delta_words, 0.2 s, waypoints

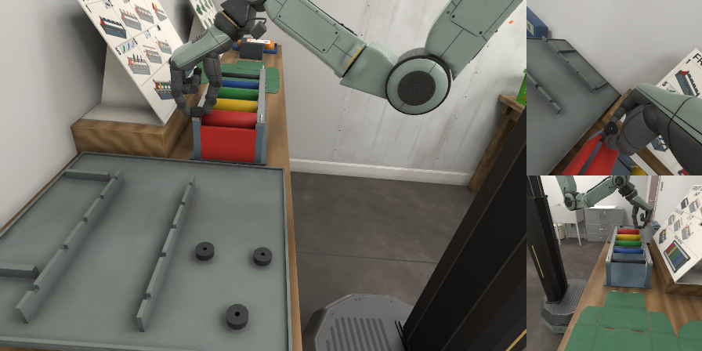R -124 276 661, 0 100 0, -98 0 -19, 11, tips 15 34 149, 22 76 150, 8 54 84, -13 50 75. Base. Camera 1268, 4 55 83, 100 -8 0

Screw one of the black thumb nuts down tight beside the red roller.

R right 0 tipaway 0 open 1t504498500i498502500m500500500r500500499 B500500500
